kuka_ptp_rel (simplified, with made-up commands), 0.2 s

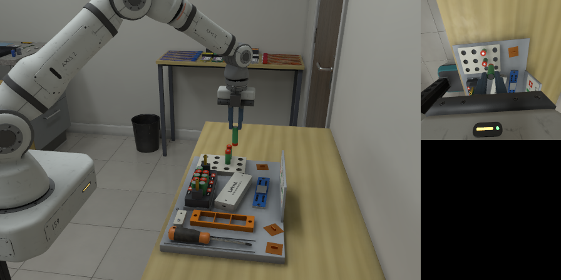R joints -43 45 78 0 57 133, 530 434 979, 0 0 -100, 100 1 0, 17. Torso joints 548. Base. Camera 613 -664 1440, -13 90 -42, 99 15 0

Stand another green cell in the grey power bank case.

PTP_REL {A1 1.56, A2 -5.41, A3 9.91, A4 -0.02, A5 -4.49, A6 -1.53}
GRIP(13.0)
